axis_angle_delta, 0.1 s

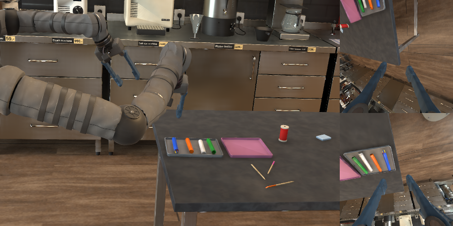R 671 -164 140, 27 43 -86, -85 53 -1, 60. L 701 132 172, 55 -9 -83, -58 67 -46, 60. Camera -271 -1370 699, 58 74 -35, 80 -60 7

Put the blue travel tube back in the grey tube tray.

done
